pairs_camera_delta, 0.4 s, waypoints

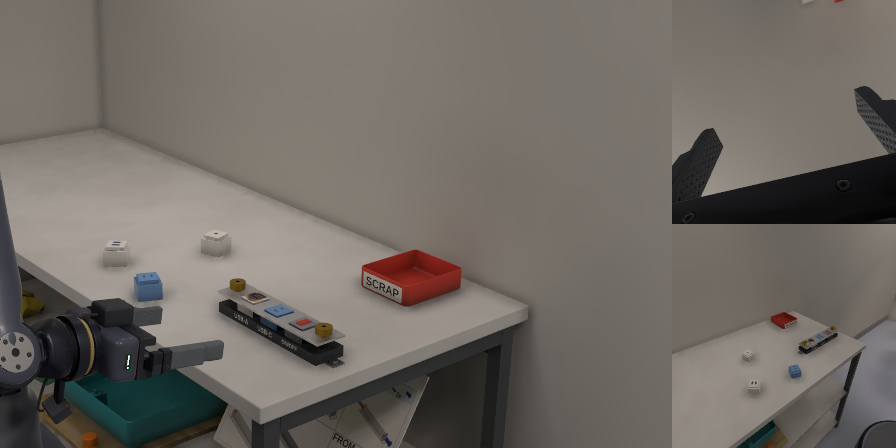R -177 124 1277, 73 -5 69, -67 -26 69, 110. Base. Camera 772, 3 -94 -34

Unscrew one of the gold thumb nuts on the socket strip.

position x=+2 y=-2 z=+6 rotation rx=-0.2 ry=+0.0 rz=+0.1 | base forward=+50 left=+42 turn_left=+0.1
